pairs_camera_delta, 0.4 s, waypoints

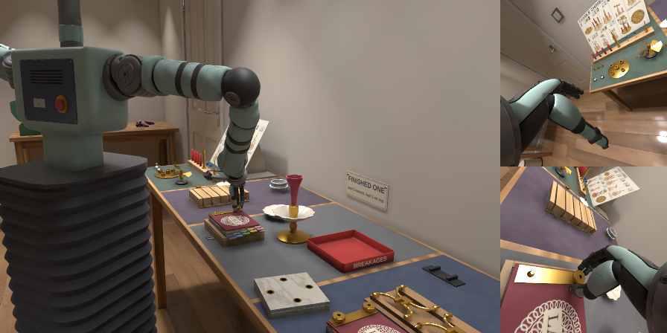R -42 130 1302, 1 97 22, 20 -22 95, 29, tips 13 18 104, 18 60 105, 4 60 105. L -682 -214 1722, 0 97 23, -49 20 -85, 81, tips 13 10 103, 18 -89 104, 3 -90 105. Base. Camera 1289, 0 -97 -23

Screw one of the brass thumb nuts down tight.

R: position x=+1 y=-1 z=+2 rotation rx=+0.6 ry=-43.2 rz=-9.7 grip=-1 thumb thumb_x=-1 thumb_y=+0 thumb_z=+0 index index_x=+0 index_y=+0 index_z=+0 middle middle_x=+0 middle_y=+0 middle_z=+0 | L: position x=+0 y=+0 z=+0 | base forward=+0 left=+0 turn_left=+0.0
